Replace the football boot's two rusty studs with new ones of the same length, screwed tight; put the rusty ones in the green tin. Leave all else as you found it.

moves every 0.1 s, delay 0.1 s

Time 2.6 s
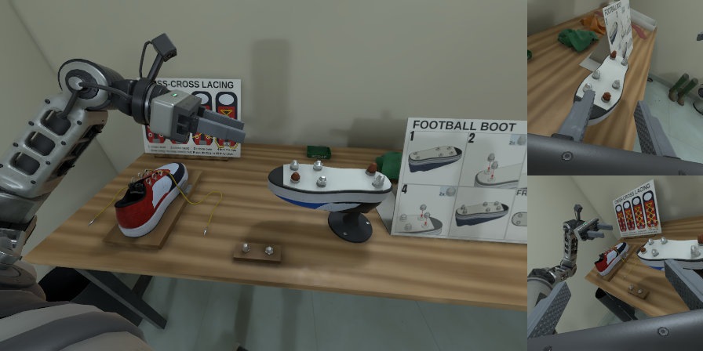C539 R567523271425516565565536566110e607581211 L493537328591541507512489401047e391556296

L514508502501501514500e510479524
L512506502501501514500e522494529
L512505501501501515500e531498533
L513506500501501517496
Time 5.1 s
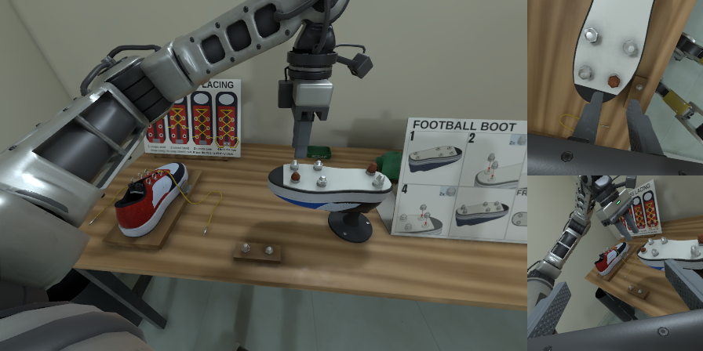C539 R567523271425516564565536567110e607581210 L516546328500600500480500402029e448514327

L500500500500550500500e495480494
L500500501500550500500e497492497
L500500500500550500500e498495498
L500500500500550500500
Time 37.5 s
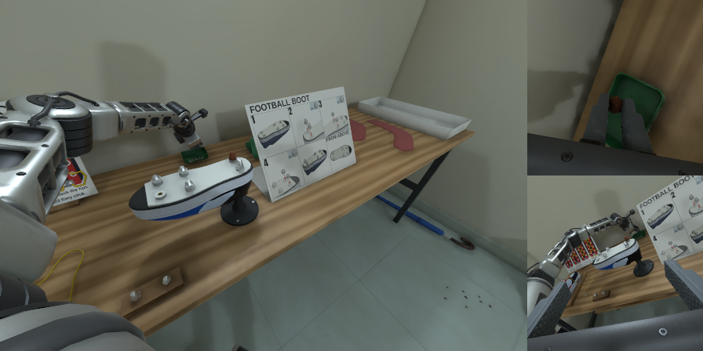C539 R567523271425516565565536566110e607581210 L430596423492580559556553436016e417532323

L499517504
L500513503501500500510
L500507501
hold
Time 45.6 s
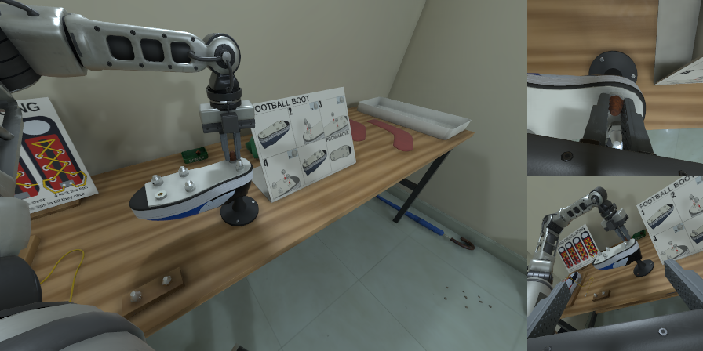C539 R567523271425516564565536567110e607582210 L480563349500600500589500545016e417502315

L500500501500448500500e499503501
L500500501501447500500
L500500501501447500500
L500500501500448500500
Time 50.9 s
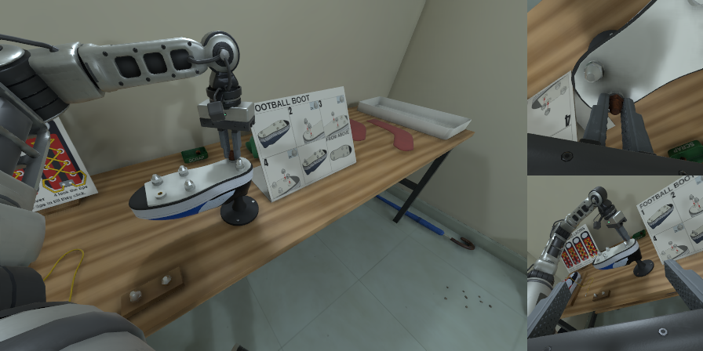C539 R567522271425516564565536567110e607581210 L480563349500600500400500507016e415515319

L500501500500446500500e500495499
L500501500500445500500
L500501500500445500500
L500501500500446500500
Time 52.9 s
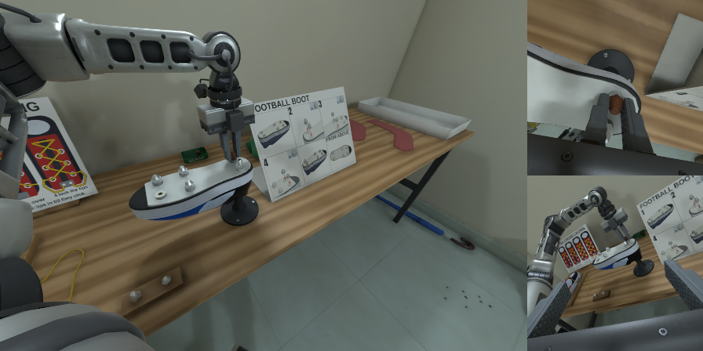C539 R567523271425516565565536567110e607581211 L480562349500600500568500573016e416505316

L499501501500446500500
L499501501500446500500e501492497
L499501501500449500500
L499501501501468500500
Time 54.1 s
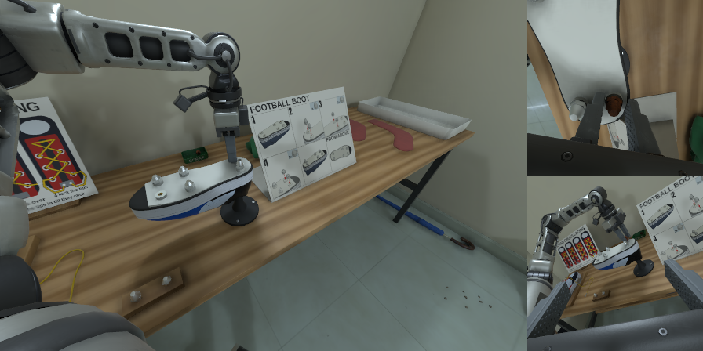C539 R567523271425516564565536567110e607582210 L480563349500600500486500599026e417502315

L500499500500523500500
L500500500500543500500
L500500500500552500500
L500500500500554500500e499504501
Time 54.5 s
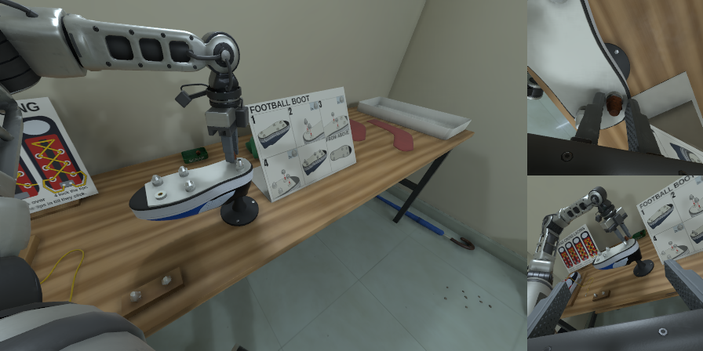C539 R567523271425516564565536567110e607582210 L480563349500600500527500596026e416503315

L501500500500555500500
L501500500500555500500
L500500500500554500500
L499500500500554500500
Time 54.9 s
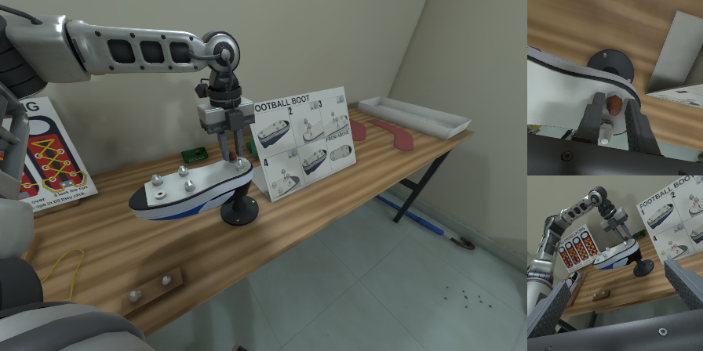C539 R567523271425516564565536567110e607581210 L480563349500600500593500538026e416506316

L500500500501554500500e499503501
L500501500501554500500
L500500500500555500500
L500500500500555500500
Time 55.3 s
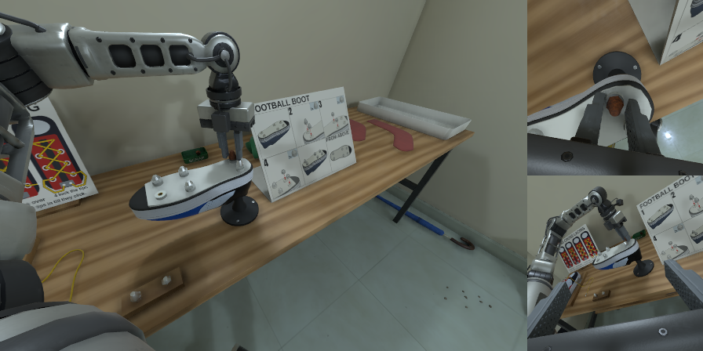C539 R567523271425516565565536567110e607582210 L480563349500600500591500459026e415509317

L500500500500554500500e500503501
L500500500500554500500
L500500500500554500500
L500500500500554500500
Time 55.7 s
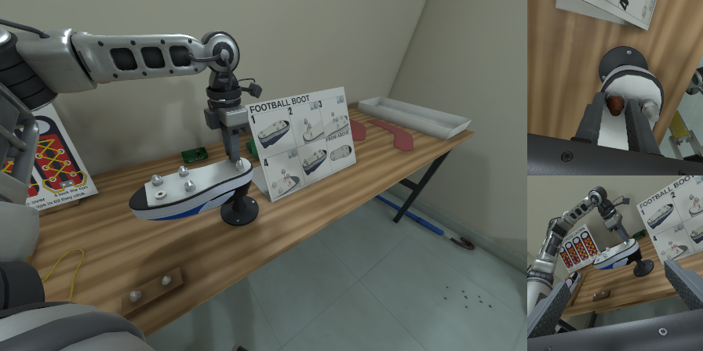C539 R567523271425516564565536567110e607581210 L480563349500600500534500406026e415511318

L500500500500554500500e500503501
L500500500500555500500
L500500500500555500500
L500500500500554500500
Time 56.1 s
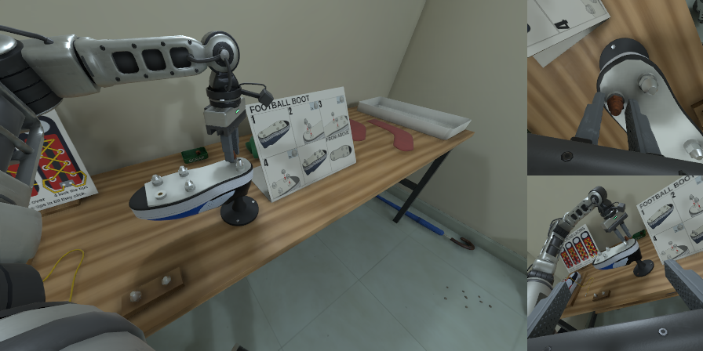C539 R567523271425516564565536567110e607581210 L480563349500600500455500411026e415513318

L500500500500554500500e499502500
L500500500500554500500
L500500500500554500500
L500500500500555500500
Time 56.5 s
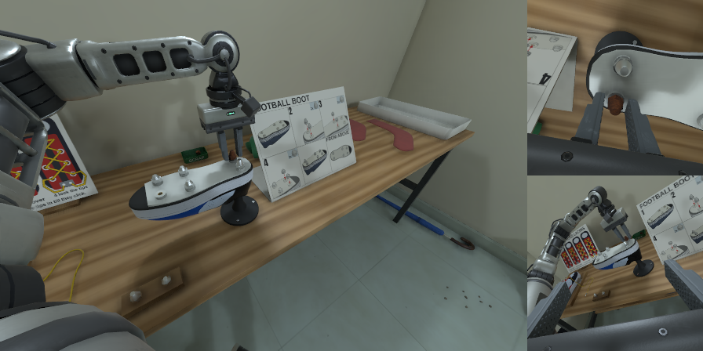C539 R567523271425516564565536567110e607581210 L480562349500600500408500460026e415513319

L500500500500555500500e500500500
L500501500500551500500
L501500500500532500500
L500500500
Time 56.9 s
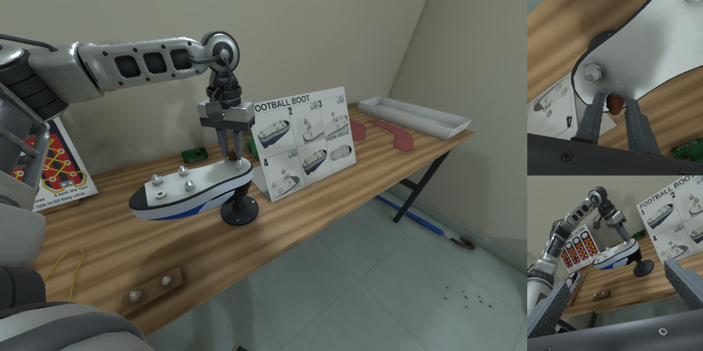C539 R567523271425516564565536567110e607581210 L480563349500600500407500536026e415515319

hold
L500500500500500500474
hold
hold
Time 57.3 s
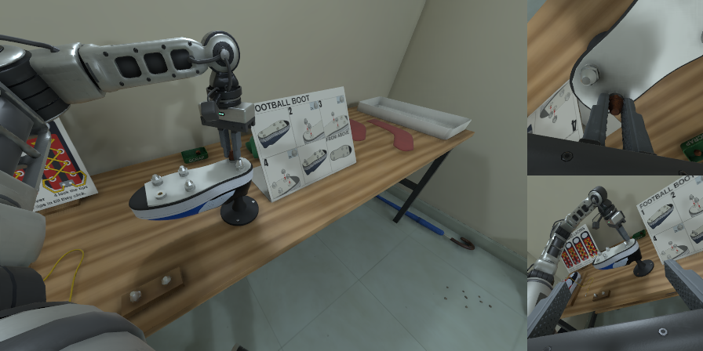C539 R567523271425516564565536567110e607581210 L480562349500600500407500538016e415515319

hold
L500500500500496500500
L500500500500478500500
L500500500500458500500
L500500500500448500500
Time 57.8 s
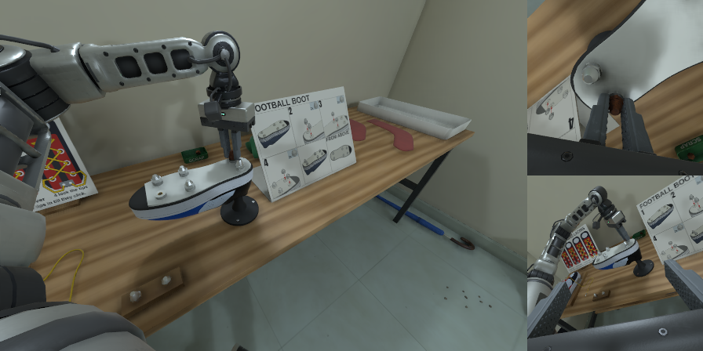C539 R567523271425516564565536567110e607581210 L480562349500600500401500516016e415515319

L500500500500446500500e499495498
L500500500500445500500
L500500500500445500500
L500500500500446500500
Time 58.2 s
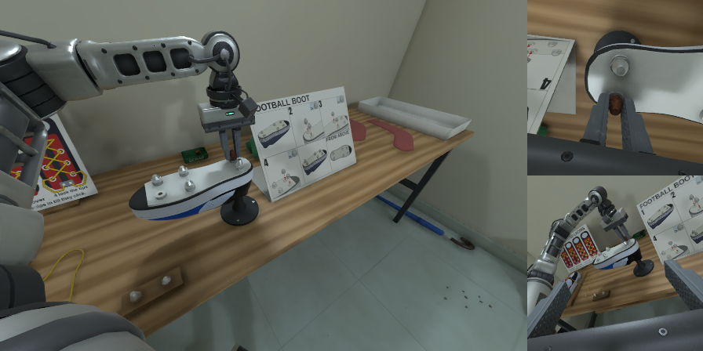C539 R567523271425516564565536567110e607581210 L480562349500600500414500449016e415513319

L500500500500446500500e500494498
L500500500500445500500
L500500500500445500500
L500500500500446500500
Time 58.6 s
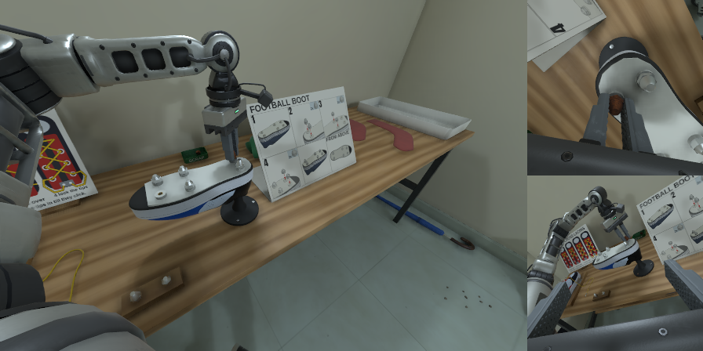C539 R567523271425516564565536567110e607581210 L480562349500600500477500403016e415512318

L501500501500446500500e500494498
L501500501500445500500
L500500501500445500500
L500500501500446500500
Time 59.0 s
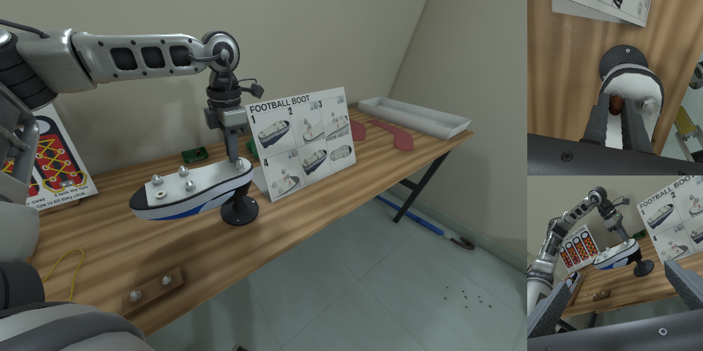C539 R567523271425516565565536567110e607581211 L480562349500600500563500422016e415510317

L500500501500446500500e501493498
L500500501500445500500
L500500501500445500500
L500500501500446500500
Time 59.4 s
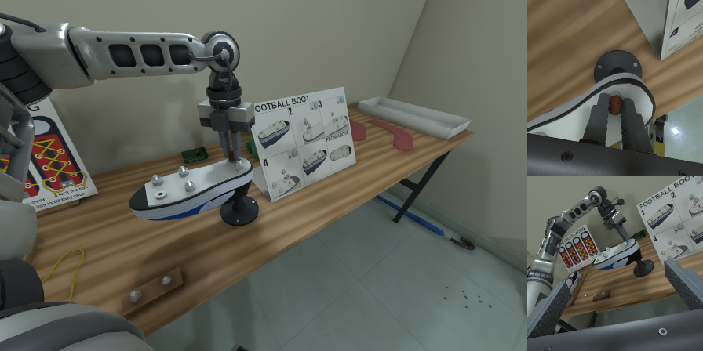C539 R567523271425516564565536567110e607582210 L480562349500600500598500481016e415508317

L500500501500446500500e501493497
L500500501500445500500
L500500501500445500500
L500500501500446500500
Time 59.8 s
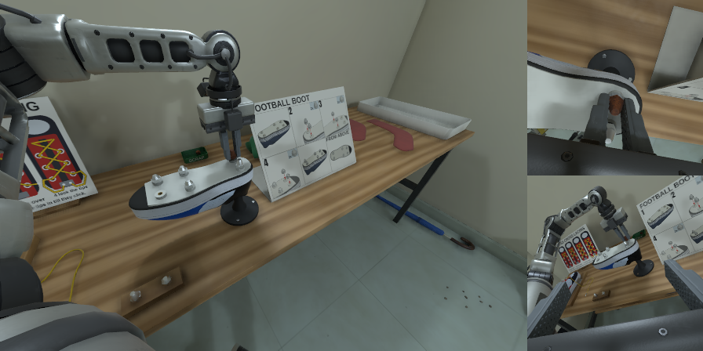C539 R567523271425516564565536567110e607581211 L480562349500600500582500558016e416505316

L500500501500446500500e502491497
L500500501500445500500
L499500501500449500500
L499500501500468500500
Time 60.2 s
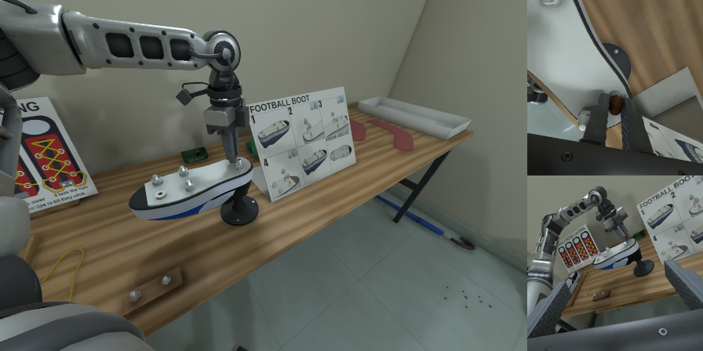C539 R567523271425516565565536567110e607581210 L480562349500600500505500600016e417502315

L499500501500488500500
hold
hold
L500500501501500500510
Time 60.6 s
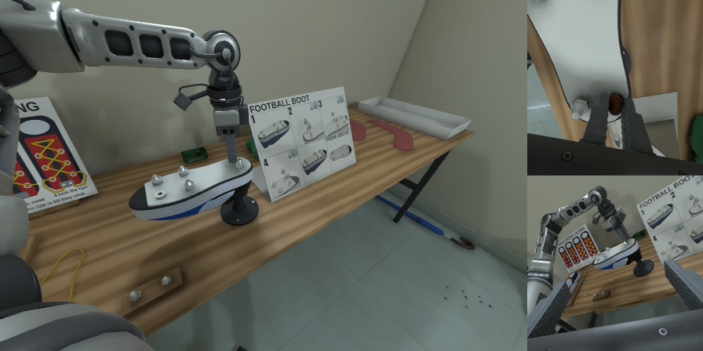C539 R567523271425516564565536567110e607581210 L480562349500600500486500599016e417501315

hold
L500500500500505500500
L500500499500524500500
L500500500500544500500
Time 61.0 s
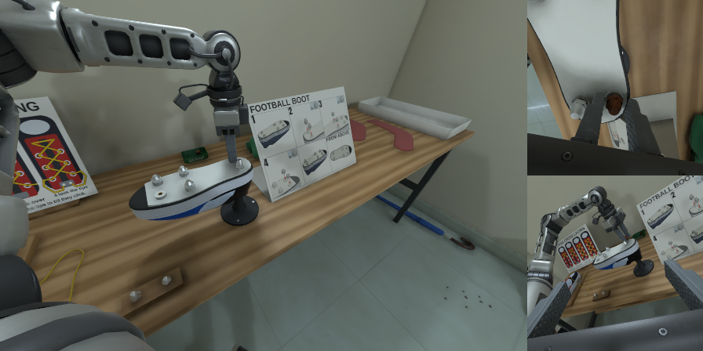C539 R567523271425516564565536567110e607581210 L480562349500600500492500600026e417502315

L500500500500554500500e499505502
L500500500500557500500
L500500500500557500500
L500501500500557500500
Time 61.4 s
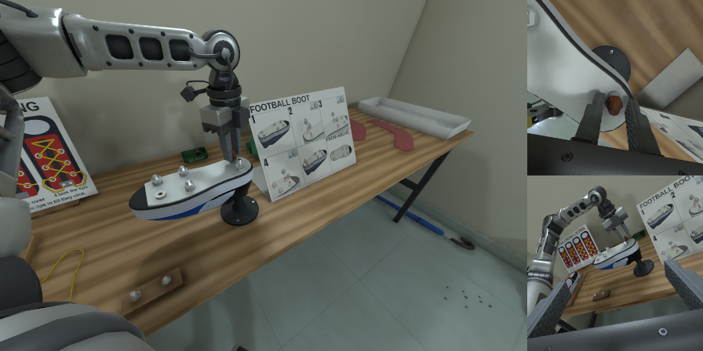C539 R567523271425516564565536567110e607581210 L480562349500600500557500582026e416504316

L500500500500556500500
L500500500500556500500e499503501
L499500500500557500500
L500500500501557500500
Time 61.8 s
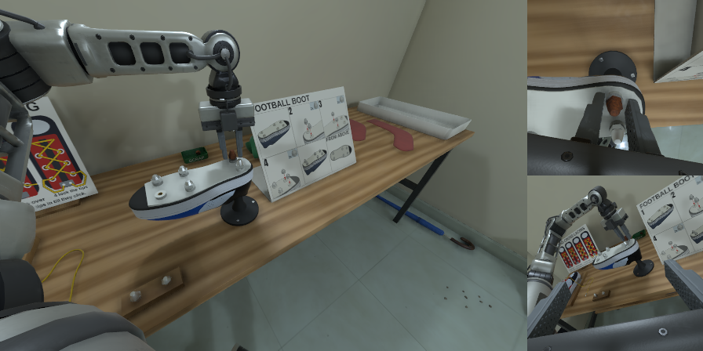C539 R567523271425516564565536567110e607581210 L480562349500600500599500513026e416507317

L500500500501556500500
L500500500500556500500e500504501
L500500500500557500500
L500500500500557500500
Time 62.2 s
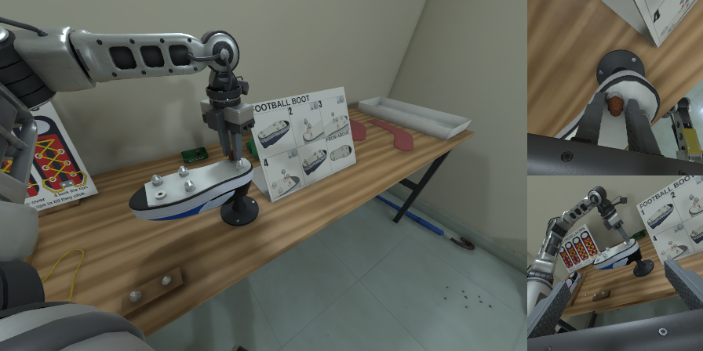C539 R567523271425516565565536567110e607581210 L480562349500600500576500435026e415509317

L500500500500556500500
L500500500500556500500e500502501
L500500500500557500500
L500500500500557500500
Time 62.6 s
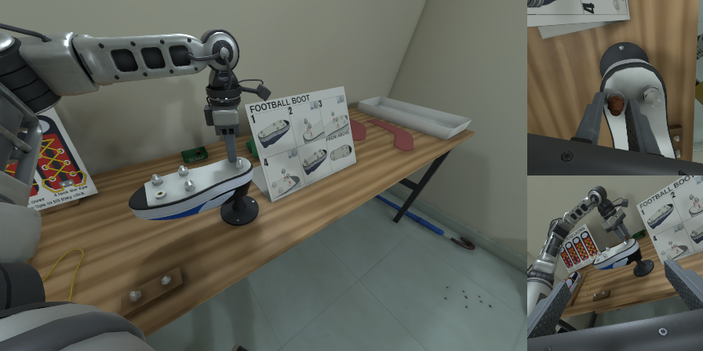C539 R567523271425516564565536567110e607581210 L480562349500600500492500400026e415511318

L500501500500556500500
L500500500500552500500e500503501
L500500500500534500500
hold
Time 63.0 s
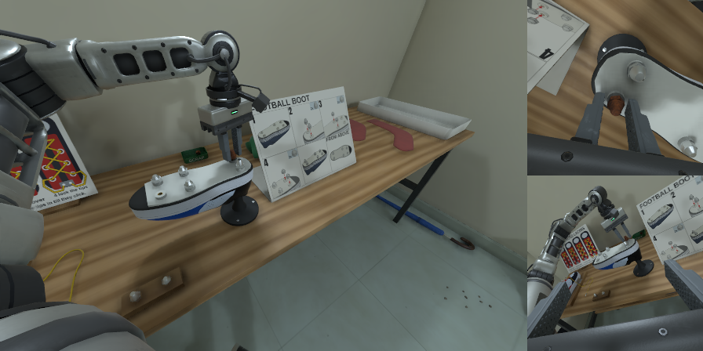C539 R567523271425516565565536567110e607581210 L480562349500600500424500435026e415513318

hold
L500500500500500500474
hold
hold
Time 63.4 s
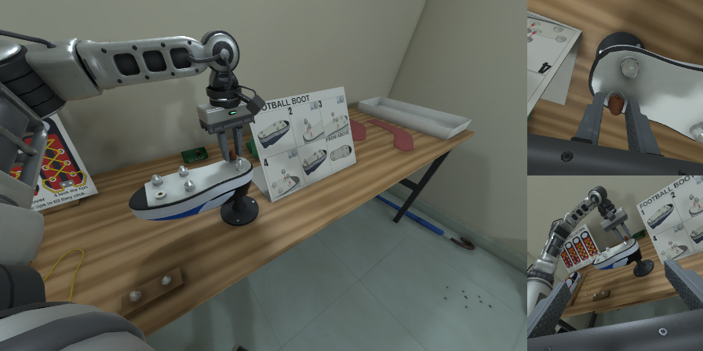C539 R567523271425516564565536567110e607581210 L480562349500600499421500439016e415513319

hold
L500500500500496500500
L500500500500478500500
L500499500500459500500
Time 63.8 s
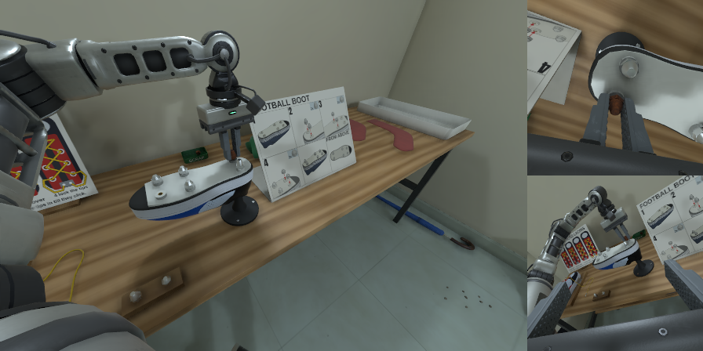C539 R567523271425516564565536567110e607581210 L480562349500600499425500434016e415513318

L501499500500450500500e500494498
L501499500500448500500
L501499500500448500500
L501499500500448500500
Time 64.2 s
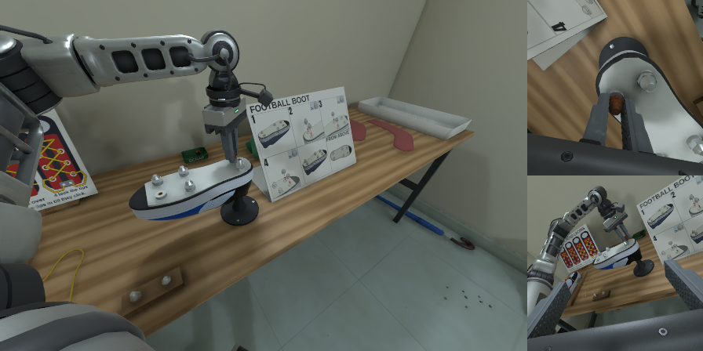C539 R567523271425516564565536567110e607581210 L480562349500600500488500401016e415512318

L501499501500448500500e501493498
L501498501500448500500
L501498501500447500500
L501498501501447500500
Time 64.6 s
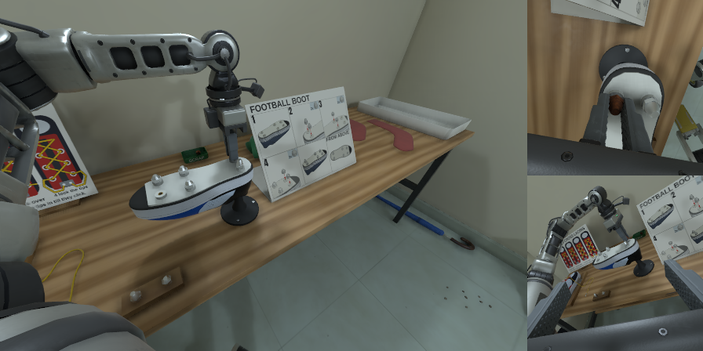C539 R567523271425516564565536567110e607581210 L480562349500600500553500415016e415510317

L501498501501448500500e501493498
L501498501500448500500
L500498501500448500500
L500498502500448500500
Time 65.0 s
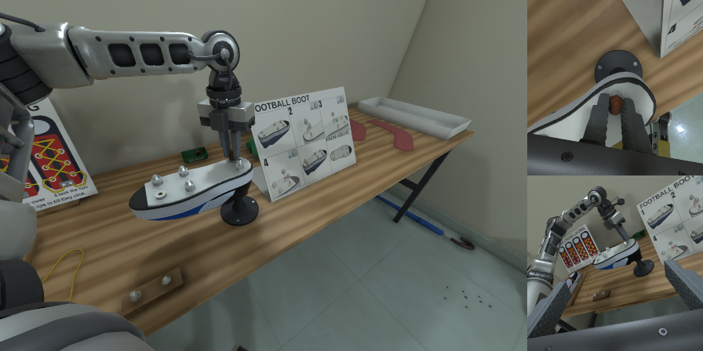C539 R567523271425516565565536567110e607581210 L480562349500600500599500486016e415507317

L500498502500447500500e501492497
L500498502501447500500
L500498501501448500500
L500498501500448500500
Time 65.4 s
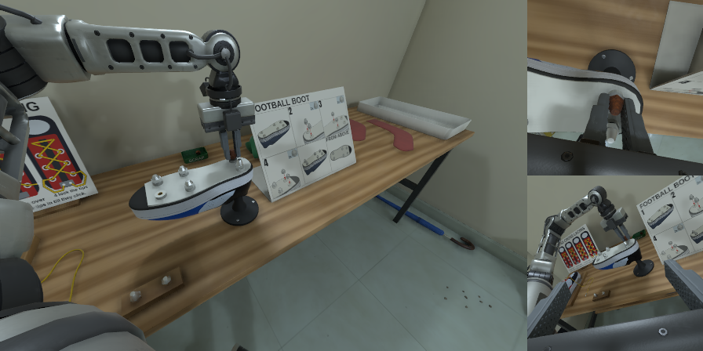C539 R567523271425516564565536567110e607581210 L480562349500600500586500551016e416505316

L499498501500447500500e502492497
L499498501500451500500
L500498501500469500500
hold
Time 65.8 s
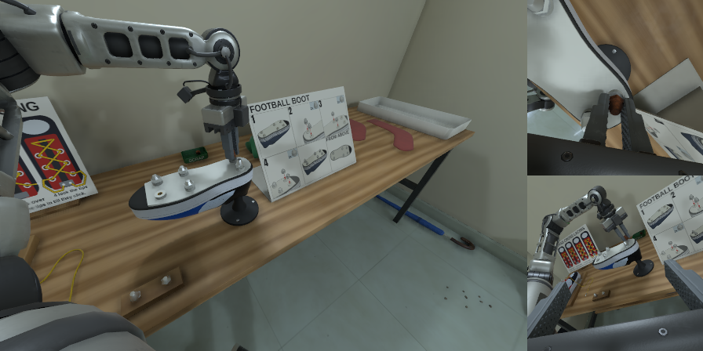C539 R567522271425516564565536567110e607581211 L480561349500600500522500598016e417502315

L500500500
hold
L499498501
L497487505502499500500
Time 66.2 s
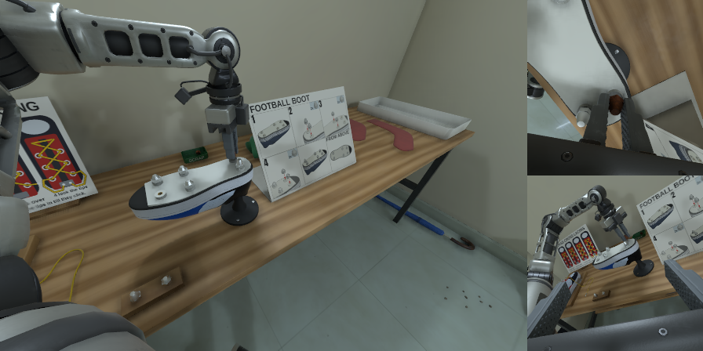C539 R567522271425516564565536567110e607581210 L480561349500600500518500598016e417502315

L494479512505498500500
L487492527510497499500
L480512540514496498500
L476523547516495498500e484520500
